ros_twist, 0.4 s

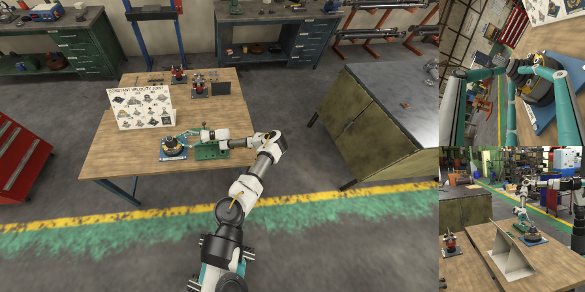R 453 -637 122, 96 26 -12, -11 -4 -99, 27, tips 0 -20 199, 17 10 199, -17 10 199. Base. Head -76 56. Camera 44 -82 990, 14 -54 -83, -97 -24 0

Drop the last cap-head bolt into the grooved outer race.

twist: {linear: {x: -0.132, y: -0.035, z: 0.110}, angular: {x: 0.00, y: 0.00, z: 0.00}}
gripper: {position: 0.059}
thumb: {thumb_x: 0.000, thumb_y: -0.038, thumb_z: 0.000}
index: {index_x: 0.037, index_y: 0.023, index_z: 0.000}
middle: {middle_x: -0.037, middle_y: 0.021, middle_z: 0.000}
cmd_vel: {linear: {x: 0.000, y: 0.000}, angular: {z: 0.000}}
head: {pan: 0.00, tilt: 0.00}
